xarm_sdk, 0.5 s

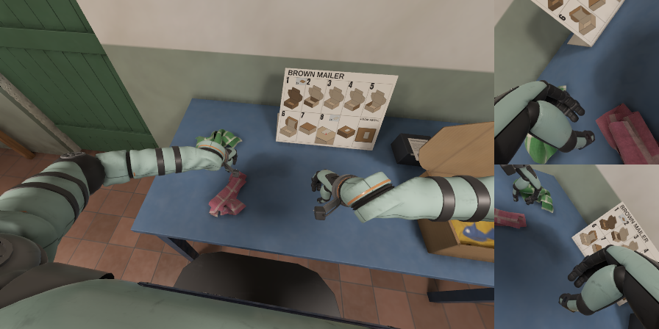R 344 -139 212, 0 0 -100, 97 25 0, 20, tips 13 23 104, 18 55 105, 4 56 106. L 488 135 76, 0 0 -100, -98 19 1, 24, tips 12 -21 104, 18 -58 105, 4 -58 105. Base. Head 9 54. Camera 74 10 705, 56 9 -82, 15 -99 0
right.set_servo_cartesian([343.6, -138.7, 212.0, -179.8, 0.1, 104.8])
right.set_gripper_position(213)
right.move_thumb(12.7, 23.0, 104.3)
right.move_index(17.9, 55.4, 105.1)
right.move_middle(3.6, 56.1, 105.6)
left.set_servo_cartesian([487.5, 135.1, 75.6, 179.7, 0.1, -101.1])
left.set_gripper_position(253)
left.move_thumb(12.2, -21.1, 104.2)
left.move_index(17.7, -57.8, 105.5)
left.move_middle(3.7, -57.5, 104.9)
base.move(0.0, 0.0, 0.0)
head.move(8.6, 54.3)

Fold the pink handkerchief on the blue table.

right.set_servo_cartesian([343.5, -138.6, 211.8, -179.8, 0.2, 104.8])
right.set_gripper_position(217)
right.move_thumb(12.6, 22.3, 104.4)
right.move_middle(3.6, 56.0, 105.6)
left.set_servo_cartesian([498.6, 126.7, 52.3, 180.0, 0.1, -101.0])
left.set_gripper_position(256)
left.move_thumb(12.4, -21.0, 104.2)
left.move_index(17.7, -57.8, 105.4)
left.move_middle(3.7, -58.2, 104.9)
